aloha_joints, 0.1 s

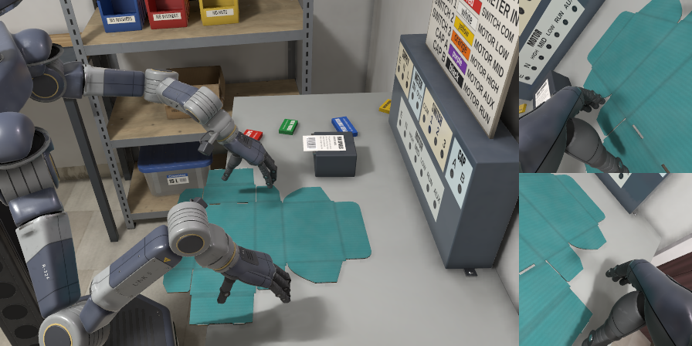R joints 75 47 -49 102 47 -95 -3, 450 -412 870, -8 1 -100, 100 -2 -8, 96, tips 15 -12 123, 21 106 124, 4 107 125, -13 107 122, -28 104 102. L joints 5 73 -73 80 43 -85 43, 531 -58 863, -6 15 -99, -92 39 11, 96, tips 15 12 123, 21 -105 124, 4 -106 125, -13 -107 122, -28 -104 102. Torso joints 485. Base. Camera 340 -991 1614, 18 77 -61, 96 -26 -4
[0.080, 1.271, -1.281, 1.396, 0.758, -1.484, 0.758, 1.00, 0.015, 0.012, 0.123, 0.021, -0.105, 0.124, 0.004, -0.106, 0.125, -0.013, -0.107, 0.122, -0.028, -0.104, 0.102, 1.304, 0.821, -0.859, 1.785, 0.820, -1.662, -0.057, 1.00, 0.015, -0.012, 0.123, 0.021, 0.106, 0.124, 0.004, 0.107, 0.125, -0.013, 0.107, 0.122, -0.028, 0.104, 0.102, 0.485, 0.000, 0.000, 0.000]

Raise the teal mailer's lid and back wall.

[0.110, 1.248, -1.287, 1.526, 0.801, -1.520, 0.757, 1.00, 0.015, 0.012, 0.123, 0.021, -0.106, 0.124, 0.004, -0.106, 0.125, -0.013, -0.107, 0.122, -0.028, -0.104, 0.102, 1.344, 0.796, -0.836, 1.670, 0.912, -1.519, -0.306, 1.00, 0.015, -0.012, 0.123, 0.021, 0.106, 0.124, 0.004, 0.106, 0.125, -0.013, 0.107, 0.122, -0.028, 0.104, 0.102, 0.485, 0.000, 0.000, 0.000]
